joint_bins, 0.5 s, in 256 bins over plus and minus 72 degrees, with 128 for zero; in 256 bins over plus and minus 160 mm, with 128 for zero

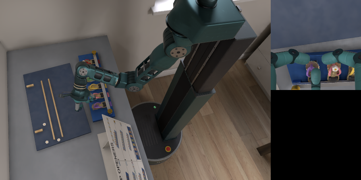R joints 15 18 97 38 -100 118, 492 -41 84, -1 -1 -100, -51 -86 1, 25, tips 0 -21 136, 18 10 137, -18 10 136. Torso joints 714. Base. Camera 419 488 1135, -19 -46 -87, -97 24 9

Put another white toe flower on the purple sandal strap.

107 144 103 115 154 150 44 128 128 128 128 128 128 128 128 128 128 128 128 128
